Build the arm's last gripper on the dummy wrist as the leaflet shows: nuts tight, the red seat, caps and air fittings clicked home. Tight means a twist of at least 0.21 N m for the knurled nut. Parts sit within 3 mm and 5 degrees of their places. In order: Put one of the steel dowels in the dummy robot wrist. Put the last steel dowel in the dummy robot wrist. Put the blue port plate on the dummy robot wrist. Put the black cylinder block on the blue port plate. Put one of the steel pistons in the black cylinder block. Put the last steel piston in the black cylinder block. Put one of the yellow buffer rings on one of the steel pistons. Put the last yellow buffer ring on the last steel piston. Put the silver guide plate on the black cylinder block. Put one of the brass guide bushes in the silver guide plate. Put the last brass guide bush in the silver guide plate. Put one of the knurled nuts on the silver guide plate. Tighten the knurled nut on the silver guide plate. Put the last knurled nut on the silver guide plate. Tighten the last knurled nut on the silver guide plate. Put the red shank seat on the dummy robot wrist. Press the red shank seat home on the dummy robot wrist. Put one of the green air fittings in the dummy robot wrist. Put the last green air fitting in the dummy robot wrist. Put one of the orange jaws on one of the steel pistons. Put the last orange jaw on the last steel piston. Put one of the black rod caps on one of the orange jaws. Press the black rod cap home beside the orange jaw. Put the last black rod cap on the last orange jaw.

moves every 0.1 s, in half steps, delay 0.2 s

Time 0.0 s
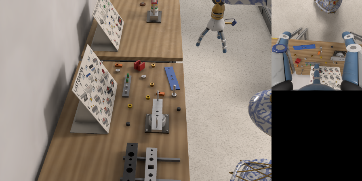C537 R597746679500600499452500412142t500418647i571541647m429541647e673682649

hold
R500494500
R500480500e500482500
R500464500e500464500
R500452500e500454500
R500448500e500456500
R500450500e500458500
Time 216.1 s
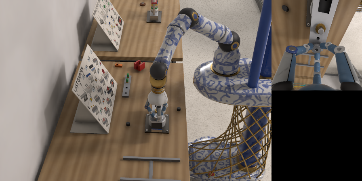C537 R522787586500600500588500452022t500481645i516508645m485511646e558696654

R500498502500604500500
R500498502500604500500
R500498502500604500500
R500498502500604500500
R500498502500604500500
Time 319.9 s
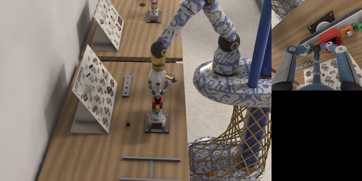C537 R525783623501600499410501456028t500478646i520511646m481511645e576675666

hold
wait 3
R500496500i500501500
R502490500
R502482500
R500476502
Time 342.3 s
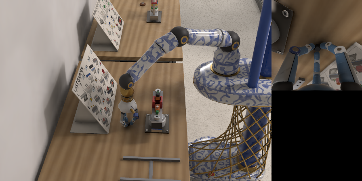C537 R487818609500600500400500507021t500485647i517510647m483510646e548717648

Rt500510494i486492492m513492492
Rt500517489i478487485m522487485
Rt500518489i477487484m523487485
hold
Rt500515491i479490487m521489487
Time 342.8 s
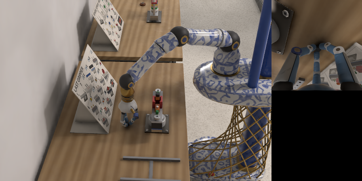C537 R487818609500600500400500507013t500490646i514508646m485508646e548717648

R500502500t500507496i485494492m516493491
R500484500t500503499i490498496m511496495
R500462500t500499501i495501499m506499498
R502436500500502500500t500499500i496499498m504498498
R504420501500506500500i495499498m505498498
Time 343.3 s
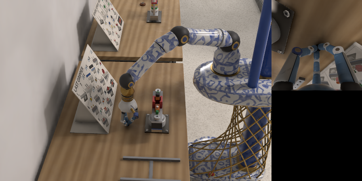C537 R487816609500600500400500507006t500494643i512505645m487507645e549716649

R511406497500516500500t500503499i495497498m505497498
R522404493500524500500t500495503i505503503m495503503
R520438495500518498500t500499503i502501504m498501504
R509478498t500501502i501500503m499500503
Rt500504501i497498501m502498501
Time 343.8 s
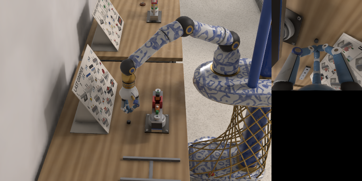C537 R490795609499600500401499517002t500493645i509505644m491505644e555703650

Rt500504500i495497500m504497500
Ri495497500m505497500
R500504500t500494500i502501500m499501500
R496518501500504500500t500488499i507504499m493504499
R491534502500508500500t500484499i512507499m488507499
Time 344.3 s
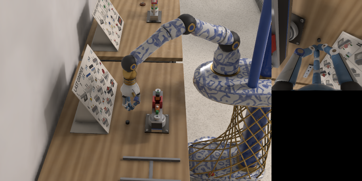C537 R491792608500600500402500520001t500494647i508505648m491505647e555702650

R489548503500510500500t500482500i515509500m485509500
R486554505500510502500i512507500m488507500
R488552505500510502500t500493500
R491544504500510500500
R493534502500508500500
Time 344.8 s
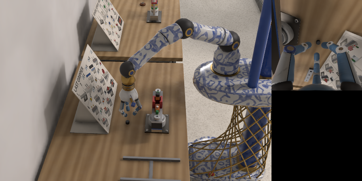C537 R489802609500600500404500527036t500473647i522513647m478513646e553708649

R494522500
R498510501
hold
hold
R500500500
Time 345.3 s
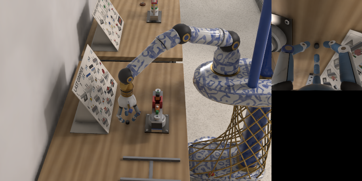C537 R487810610500600500405500532043t500471647i525515647m474515646e550713648

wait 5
R500506506t500504500i496498500m503498500
R501512513t500505500i495497500m504498500
R500522515t500505500
R499528512500502502500t500504500i497498500m504498500
R500528508t500503499i496497498m504498499
